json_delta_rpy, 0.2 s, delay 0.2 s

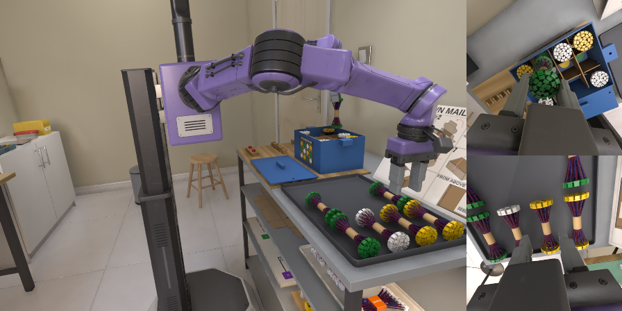R 506 -494 120, 0 5 -100, 100 -2 0, 44. L 658 48 280, 14 -7 -99, -66 -75 -4, 46. Base. Camera -6 -997 407, 18 94 -29, 97 -21 -7

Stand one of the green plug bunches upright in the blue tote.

{"right": {"position": {"x": 0.1, "y": -0.8, "z": -1.6}}, "left": {"grip": 0.38}}
